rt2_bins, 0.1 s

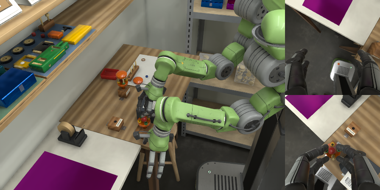R 498 109 146, 36 24 -90, 55 -84 -1, 18, tips 18 -17 147, 18 17 146, -18 17 147, -18 -17 147. L 431 343 151, 25 7 -97, 26 -96 0, 126, tips 18 74 147, 18 -74 147, -18 -74 147, -18 74 147. Base. Camera 304 907 979, 18 -73 -66, -98 -18 -7

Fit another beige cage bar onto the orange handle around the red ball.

0 129 128 129 128 128 128 217 128 128 128 128 128 128 128 128 128 128 128 128 128 128 128 128 128 128 0 128 128 128 128 128 128 128 128 128 128 128 128 128 128 128
